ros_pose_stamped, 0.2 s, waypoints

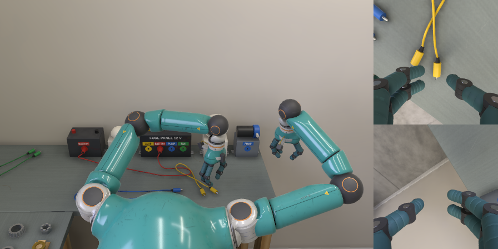R 471 -388 138, 28 -11 -95, 38 92 0, 32, tips 0 -25 145, 12 24 147, -12 24 146. L 373 -125 65, 2 2 -100, 77 -64 0, 29, tips 0 24 145, 12 -23 146, -12 -23 146. Base. Camera -678 -172 905, 86 12 -50, 15 -99 1
right_pose: {position: {x: 0.4705, y: -0.3884, z: 0.1378}, orientation: {x: 0.193, y: 0.969, z: -0.028, w: 0.150}}
right_gripper: {position: 0.0320}
right_thumb: {thumb_x: 0.0000, thumb_y: -0.0252, thumb_z: 0.1454}
right_index: {index_x: 0.0115, index_y: 0.0239, index_z: 0.1465}
right_middle: {middle_x: -0.0115, middle_y: 0.0239, middle_z: 0.1463}
left_pose: {position: {x: 0.3729, y: -0.1247, z: 0.0645}, orientation: {x: -0.905, y: -0.425, z: -0.013, w: 0.006}}
left_gripper: {position: 0.0295}
left_thumb: {thumb_x: 0.0000, thumb_y: 0.0237, thumb_z: 0.1447}
left_index: {index_x: 0.0115, index_y: -0.0230, index_z: 0.1459}
left_middle: {middle_x: -0.0115, middle_y: -0.0228, middle_z: 0.1461}
base: {forward: 0.0000, left: 0.0000, turn_left: 0.000}

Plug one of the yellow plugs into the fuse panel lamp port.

right_pose: {position: {x: 0.4709, y: -0.3883, z: 0.1377}, orientation: {x: 0.193, y: 0.969, z: -0.028, w: 0.150}}
right_gripper: {position: 0.0321}
right_thumb: {thumb_x: 0.0000, thumb_y: -0.0259, thumb_z: 0.1458}
right_index: {index_x: 0.0115, index_y: 0.0251, index_z: 0.1468}
right_middle: {middle_x: -0.0115, middle_y: 0.0239, middle_z: 0.1461}
left_pose: {position: {x: 0.3733, y: -0.1294, z: 0.0580}, orientation: {x: -0.905, y: -0.425, z: -0.012, w: 0.003}}
left_gripper: {position: 0.0317}
left_thumb: {thumb_x: 0.0000, thumb_y: 0.0251, thumb_z: 0.1450}
left_index: {index_x: 0.0115, index_y: -0.0239, index_z: 0.1461}
left_middle: {middle_x: -0.0115, middle_y: -0.0236, middle_z: 0.1463}
